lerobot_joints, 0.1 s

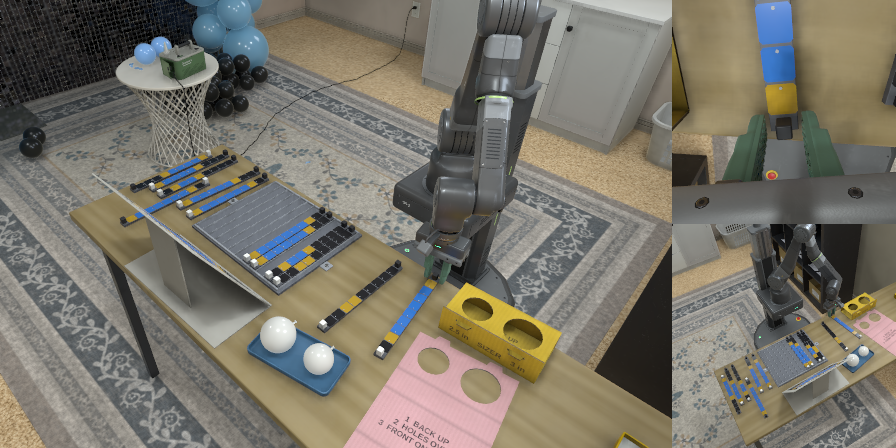R joints -37 35 104 0 41 28, 421 194 21, 0 0 -100, 17 -99 0, 27. Torso joints 337. Base. Camera 1175 572 841, -57 -52 -64, -69 72 2
{"j1.pos": -37.4, "j2.pos": 35.5, "j3.pos": 104.1, "j4.pos": 0.0, "j5.pos": 40.6, "j6.pos": 27.7, "grip.pos": 25, "t1.pos": 336.7, "forward.pos": 0.0, "left.pos": 0.0, "turn_left.pos": 0.0}

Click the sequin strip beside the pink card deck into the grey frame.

{"j1.pos": -37.5, "j2.pos": 35.5, "j3.pos": 104.1, "j4.pos": 0.0, "j5.pos": 40.6, "j6.pos": 27.8, "grip.pos": 0, "t1.pos": 336.7, "forward.pos": 0.1, "left.pos": 0.2, "turn_left.pos": 0.0}
